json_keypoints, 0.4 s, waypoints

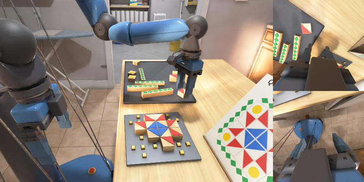R 171 -228 108, 10 0 -99, 0 -100 0, 94. L 547 52 82, 0 -1 -100, 38 -93 1, 45. Base. Camera 348 -501 406, 2 85 -52, 100 -2 1
{"right": {"points": [158.9, -228.1, 227.8, 171.1, -170.9, 108.5, 171.2, -284.9, 108.3]}, "left": {"points": [547.0, 53.5, 202.2, 559.4, 22.4, 82.4, 535.0, 82.5, 81.9]}, "base": [0.0, 0.0, 0.000]}

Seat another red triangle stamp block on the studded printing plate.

{"right": {"points": [159.0, -228.0, 228.0, 171.2, -170.8, 108.7, 171.3, -284.8, 108.5]}, "left": {"points": [569.5, 116.5, 185.7, 587.2, 89.2, 65.7, 553.3, 144.5, 65.6]}, "base": [-0.1, 0.0, 0.000]}
